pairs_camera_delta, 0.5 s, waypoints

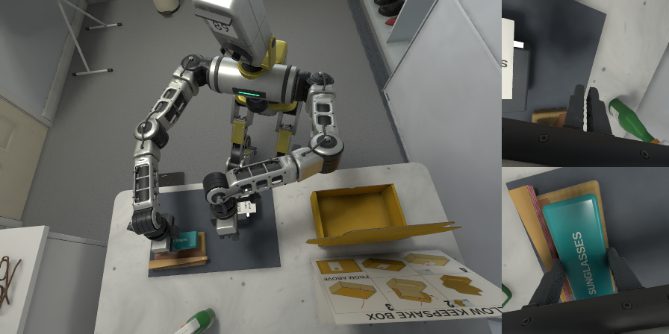R -257 252 837, 10 52 85, -10 -84 53, 54. L -46 201 732, 17 72 67, 5 67 -74, 6. Base. Camera 910, -8 -40 -91

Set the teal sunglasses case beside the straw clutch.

R: position x=+1 y=+7 z=+16 rotation rx=+0.0 ry=+0.1 rz=+0.0 grip=+13 | L: position x=+0 y=+0 z=+0 grip=+2 | base forward=+0 left=+0 turn_left=+0.0
